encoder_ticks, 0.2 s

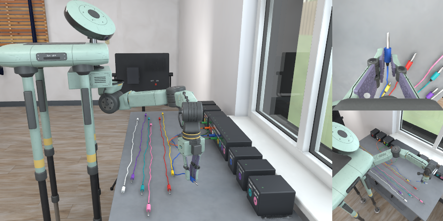R joints 30 99 88 74 -98 -94 -25, 469 -565 75, 1 -1 -100, -98 -19 0, 13. Torso joints 592. Base. Camera 155 -1431 597, 24 93 -29, 97 -25 0
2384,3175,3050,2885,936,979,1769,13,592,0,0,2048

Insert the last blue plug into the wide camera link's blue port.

2345,3185,3052,2913,921,978,1667,0,590,0,0,2048
